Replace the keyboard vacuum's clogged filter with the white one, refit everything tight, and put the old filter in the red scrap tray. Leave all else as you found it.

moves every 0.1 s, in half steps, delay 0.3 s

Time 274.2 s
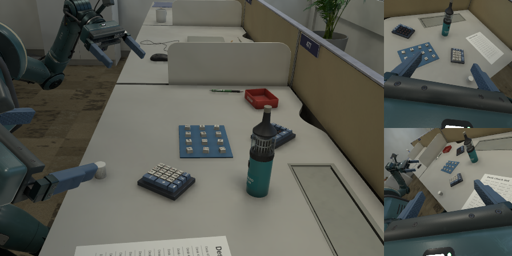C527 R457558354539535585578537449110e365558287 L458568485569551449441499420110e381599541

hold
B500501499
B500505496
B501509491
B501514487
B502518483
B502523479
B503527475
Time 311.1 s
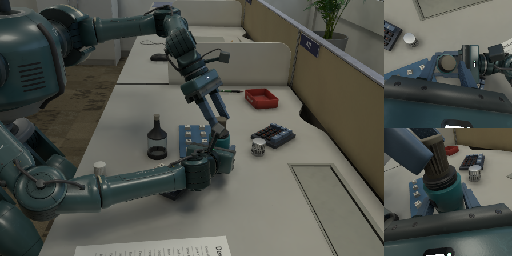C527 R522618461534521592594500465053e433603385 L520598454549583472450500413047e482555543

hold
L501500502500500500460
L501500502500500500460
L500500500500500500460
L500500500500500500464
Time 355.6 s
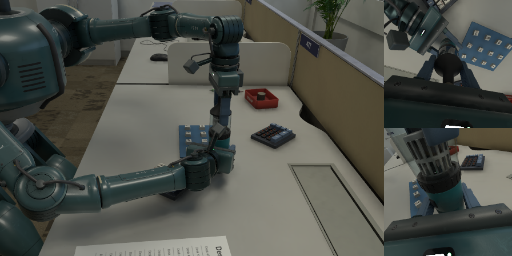C527 R522618461534521592594500465053e433603385 L520595454501600500494500600053e481551518

L500500500500526500500
hold
hold
L500500500502504499532
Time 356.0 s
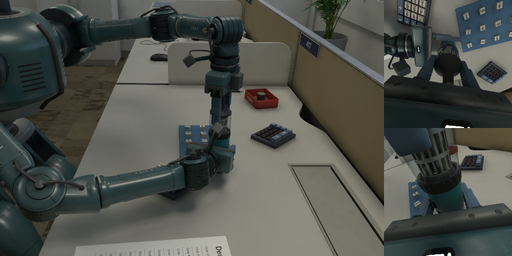C527 R522618462536521591593500464053e433603384 L519595454501600500545500590053e481552518

hold
L500500500499504498500
hold
hold
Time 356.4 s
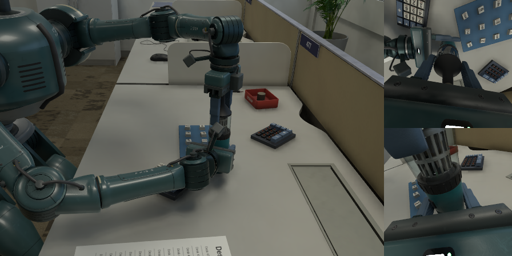C527 R522618462535520592594500465053e433603385 L519595454500600500546500589063e481552518

hold
L502498499
L502490499
L500476500
L500452500
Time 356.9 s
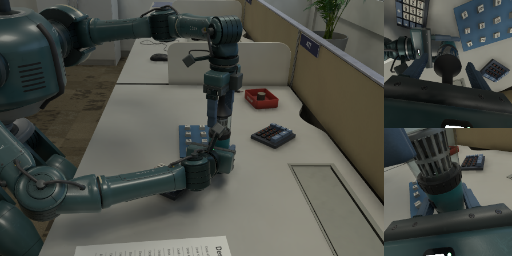C527 R522618462534520592594500465053e433603385 L519595454501600500548500588085e481552518

L500434500
L501424502
L500424506
L497434528
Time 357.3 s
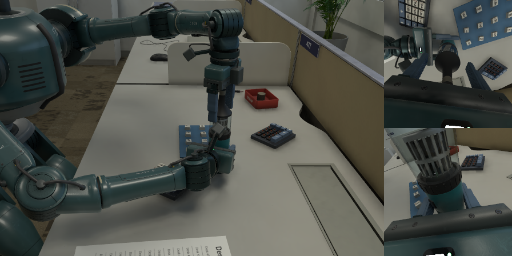C527 R522618462534520592594500465053e433603385 L519590454501600500548500588085e481549517

L495448553
L495464574e503478572
R499498498 L492474581e497472583
R501486498 L491478581e496480580
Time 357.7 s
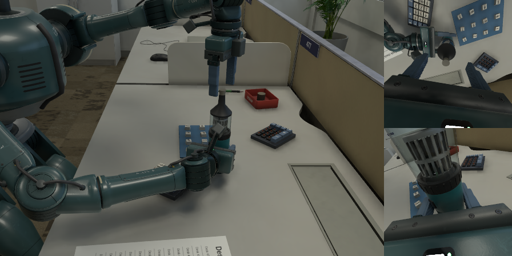C527 R522618462534520592594500465053e433603385 L519574457501600500548500588085e479541516

R505472495498502501500 L491480575e494488570
R528456474500514500500 L494484555e492490550
R553454449500530500500 L497490536e492490533
R575470422500544500500 L498496515e495492514
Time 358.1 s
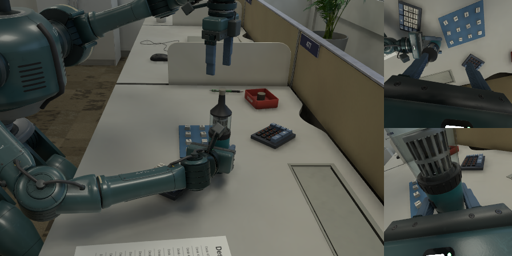C527 R522618461534521592594500465053e433603385 L517567473502600499548500588085e479537533

R588492410499550498500
R587508407499552498500
R577514417499548498500
R548526448500530500500 L498500501
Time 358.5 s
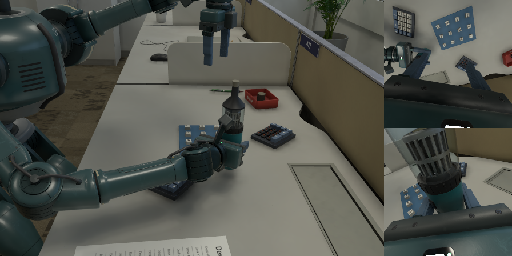C527 R532610452551521583585500448053e433598380 L516565482501600499548500588085e477535541

R521538478500512500500
R505536495500504500500
R500524500
hold
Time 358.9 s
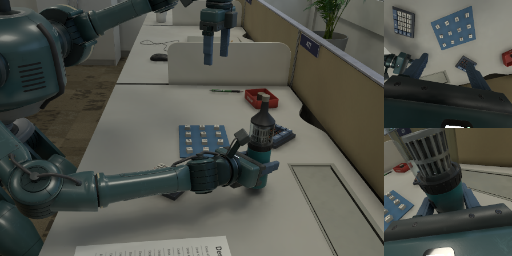C527 R546612436573521565566500425053e434597381 L517565481501600500548500588085e477535541

hold
hold
R501508502500500500540
R501508502500500500540
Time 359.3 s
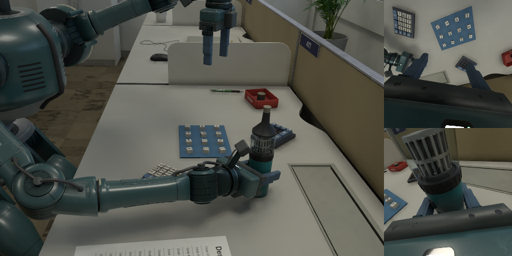C527 R548618434576521562564500423053e433600383 L516565482501600500548500588085e477535541

R500504500500500500537
hold
hold
hold
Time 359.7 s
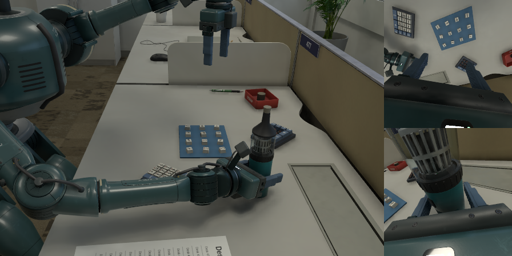C527 R548619435575521562564500423067e433601384 L516565482501600500548500588085e477535541

hold
hold
R495498497
R489496490
R476494479
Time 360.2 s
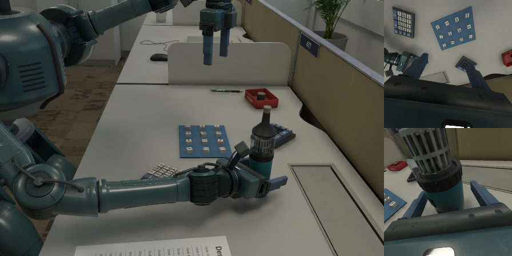C527 R548619435575521562564500423095e433601384 L516565482501600500548500588085e477535541

R463490469
R454484460
R449476458
R450468460
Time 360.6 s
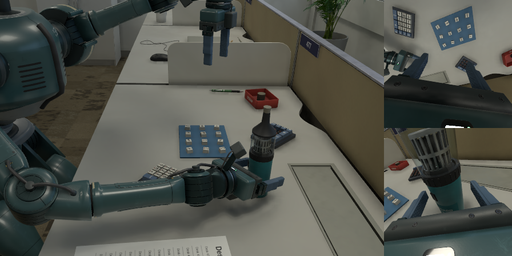C527 R544618432576521562564500423095e431601380 L516565482501600500548500588085e477535541

R455462462e460466444
R465464470e470466456
R476474479e478478473
R487486489e488492487
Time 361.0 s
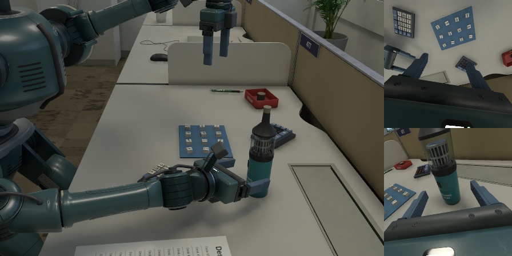C527 R534612423576521562563500423095e421598368 L516565482501600500548500588085e477535541

Re495498495
hold
hold
hold
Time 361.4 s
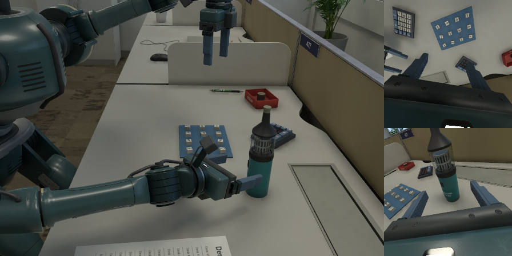C527 R529608419575521562564500423095e416593361 L516565482501600500548500588085e477535541

R500500500
hold
hold
hold
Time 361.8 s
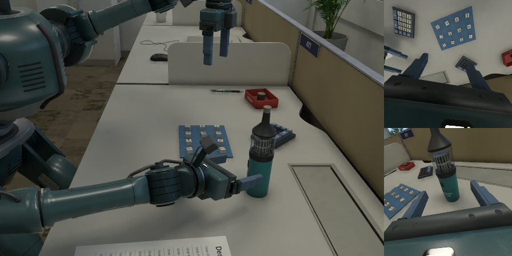C527 R529608419575521562564500423095e416593361 L516565482501600500548500588085e477535541

hold
hold
hold
hold
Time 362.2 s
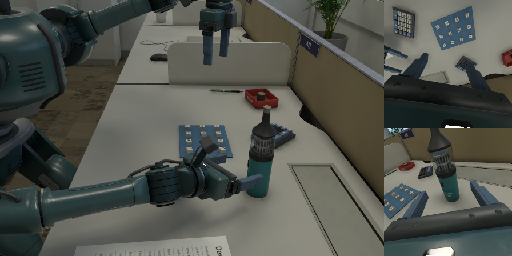C527 R529608419575521562564500423095e416593361 L516565482501600500548500588085e477535541

done
